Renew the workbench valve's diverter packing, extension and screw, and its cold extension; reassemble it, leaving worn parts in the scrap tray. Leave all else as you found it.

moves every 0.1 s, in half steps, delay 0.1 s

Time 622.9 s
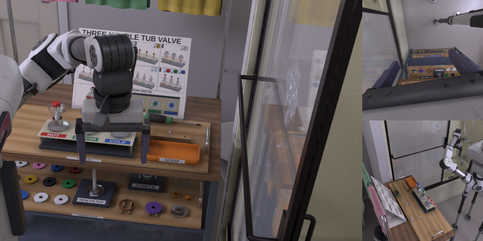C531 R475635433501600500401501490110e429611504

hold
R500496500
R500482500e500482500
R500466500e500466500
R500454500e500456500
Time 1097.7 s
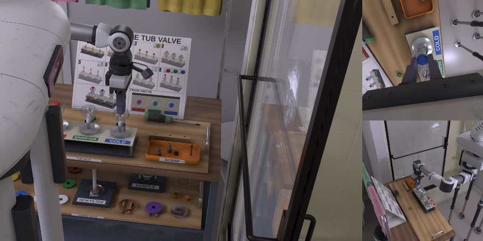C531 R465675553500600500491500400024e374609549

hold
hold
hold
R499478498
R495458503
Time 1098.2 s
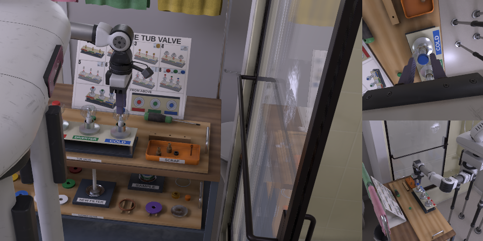C531 R465673553500600500491500400033e374608548

R484454521
R470468539500502500503
R459504553
R456542560500500500500
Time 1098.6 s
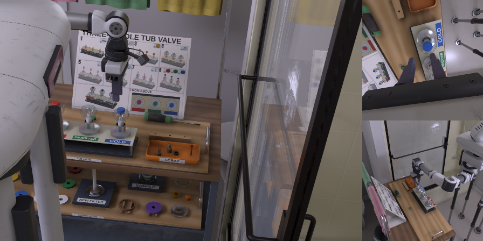C531 R461666559501600500490500401033e371606547

R454562561
R454564561
R454564561
R456564560
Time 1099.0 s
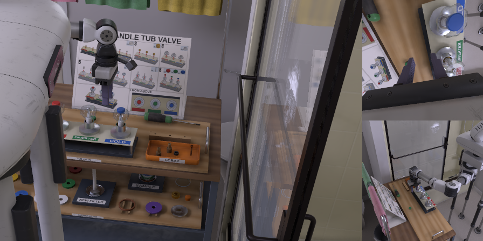C531 R451679572500600500490500401036e364613546

R456564560
R456562560500500500503
R457558557
R459554553
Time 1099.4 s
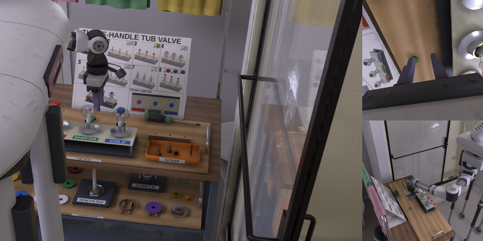C531 R442692585500600499490499401036e360621546

R469544542
R480530528
R491514513
hold
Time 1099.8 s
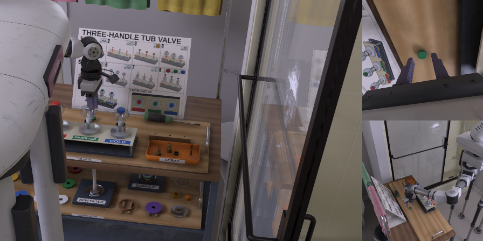C531 R436701593500600499490499401039e359627547

R500500500
hold
hold
R500516500
R498534501
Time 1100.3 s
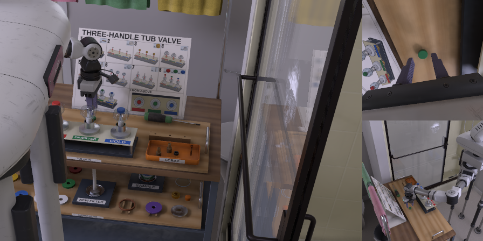C531 R436701593500600500490500401039e359627547

R498538501
R500530500
R500516500
R500506500
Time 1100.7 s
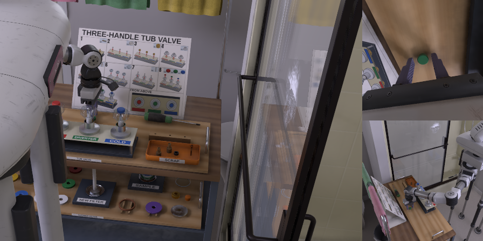C531 R435708593500600500490500401039e359631547

hold
R500500500502500499477
hold
hold
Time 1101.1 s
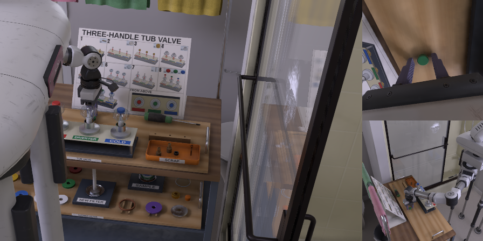C531 R435709593500600500490500401039e359631547

hold
hold
hold
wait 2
R500476500500500500490
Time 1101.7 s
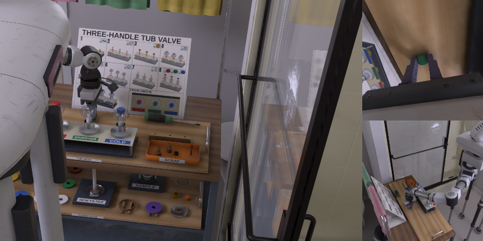C531 R435709593501600500490501401023e359631547

R501448497
R500422496
R502408490
R502404477
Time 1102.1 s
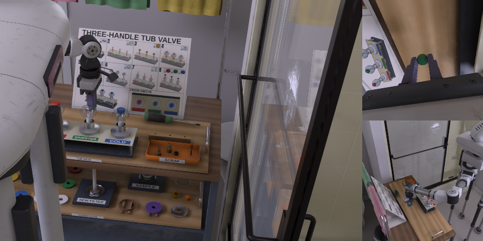C531 R436694592501600501490501401023e357623546

R505408460
R507420441498500501500
R509434424
R511448414
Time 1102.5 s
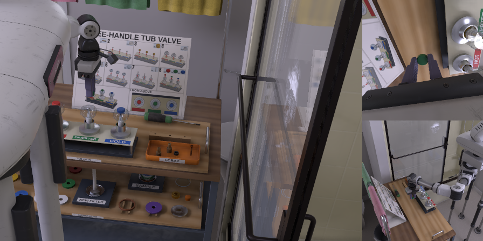C531 R437677583501600501490501400023e355615543

R511456410
R511460410
R509464415
R509472433
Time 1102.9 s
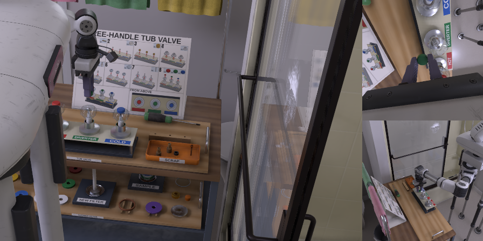C531 R439667561501600501490501400023e351605537

R507480454498500501500
R504490476
R501498493500500500500
hold
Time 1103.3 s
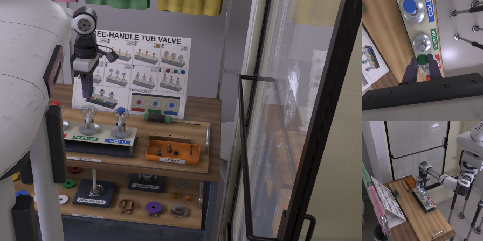C531 R440664555500600500490500400023e351603536

hold
hold
R499518503
R497538504
R499544503
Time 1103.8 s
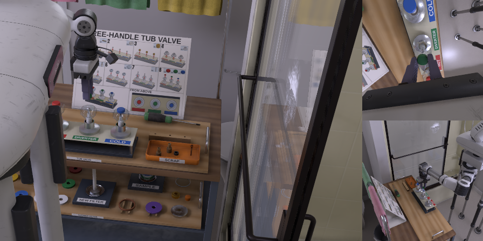C531 R440667555500600500490500400023e350604536

R500536500
R500526500
R498518501
hold
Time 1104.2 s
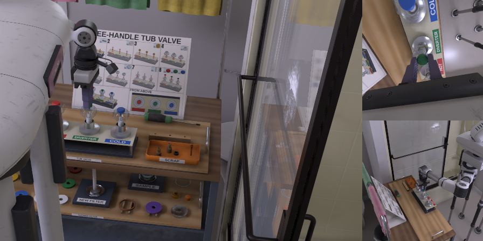C531 R439674555500600500490500401023e350608537

R500502500
hold
hold
R500506500
R500514500
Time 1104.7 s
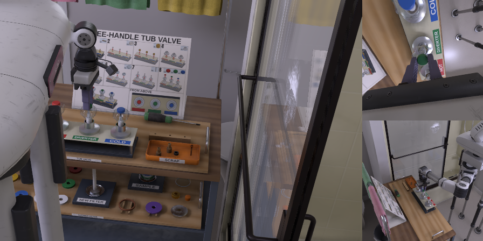C531 R439674555500600500490500400023e350608537

R500520500
R498524501
R498526501
R498522501
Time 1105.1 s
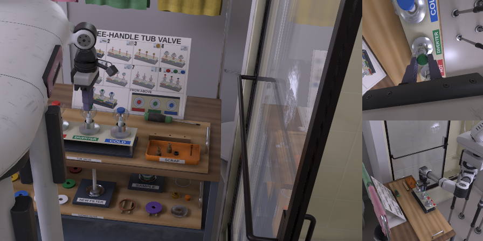C531 R440675555501600501490501401023e350608538

R499514503
R498506501
R498504501
hold
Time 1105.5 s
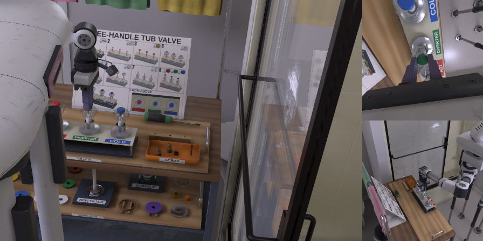C531 R440675555501600500490500401023e350608538

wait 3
R498500501
R498498501
R501496502
hold
hold
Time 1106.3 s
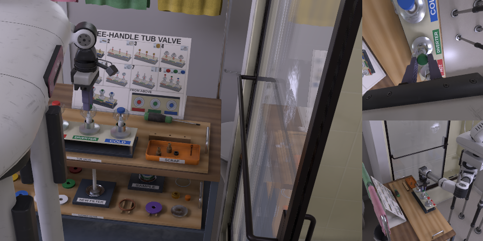C531 R439675555500600500490500401023e350608538

hold
hold
R500500500
hold
hold
hold
R500500500500500500510
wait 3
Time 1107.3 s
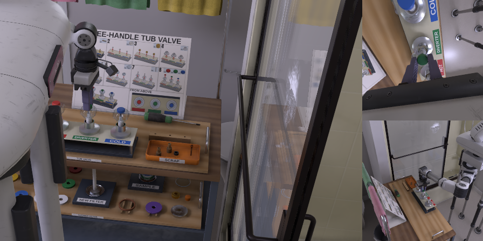C531 R439675555500600500490500400030e350608538

hold
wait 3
R500478500
R500452500500500500507
R499432494e500490496
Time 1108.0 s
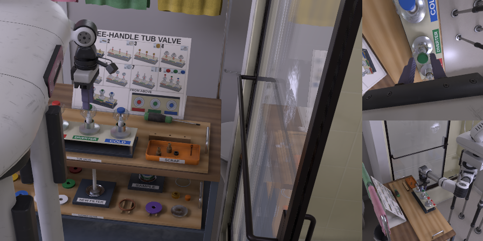C531 R440672555500600500490500400033e350607537

R500420487500500500530e497502499
R499416476e501486493
R498420463498500501540e499468485
R496428451499500503540e497464481
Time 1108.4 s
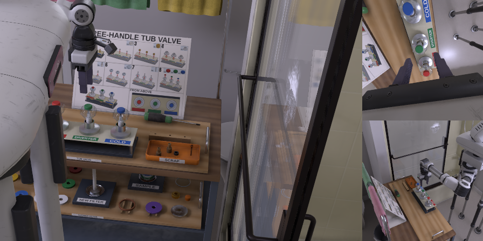C531 R439655552501600500490501400056e350605536

R497440448501500502540
R497458457500500500532
R498474468
R498488483
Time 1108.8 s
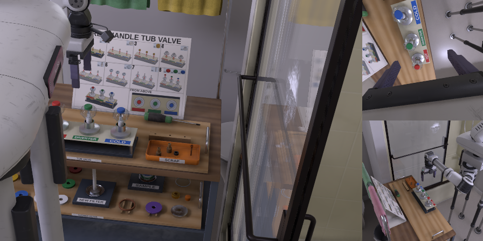C531 R438642541500600501490501400110e349597531

hold
hold
hold
hold
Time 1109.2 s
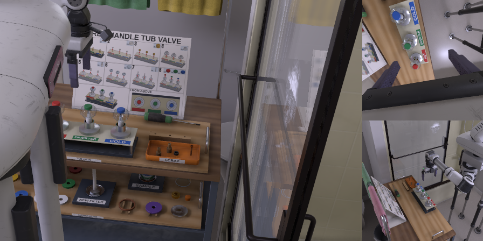C531 R438642540500600500490500400110e349597531

hold
hold
hold
hold
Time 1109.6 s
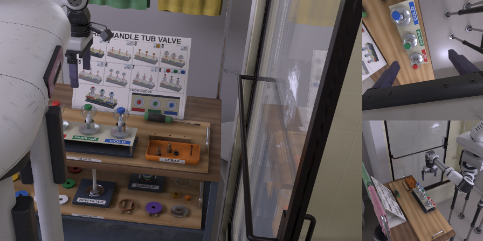C531 R438642541500600500490500400110e349597531

hold
hold
hold
hold
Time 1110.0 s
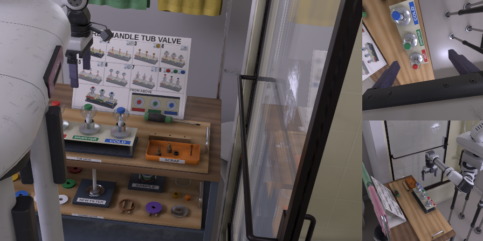C531 R438642541500600500490500400110e349597531

done
